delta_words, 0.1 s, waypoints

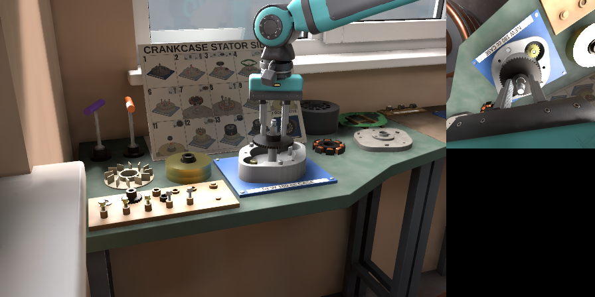R 110 292 864, 0 100 -1, -100 0 6, 33. Base. Camera 396, 0 36 93, 100 1 0

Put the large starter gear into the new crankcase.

R down 35 tipaway 0 close 10 B501500500
